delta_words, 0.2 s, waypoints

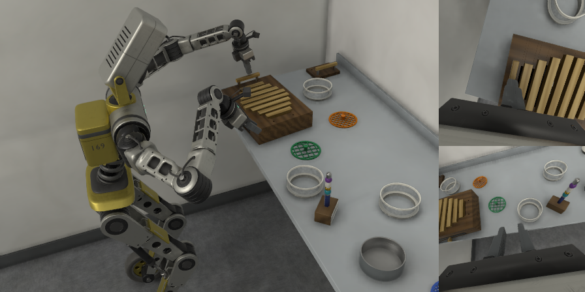R 38 925 1293, 63 75 23, 35 0 -94, 26. L 40 1033 1865, 20 98 9, 41 0 -91, 0. Base. Camera 1174, -5 61 79, 100 8 0

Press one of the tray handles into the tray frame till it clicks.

R right 0 L down 4 tipaway 0 B500500500
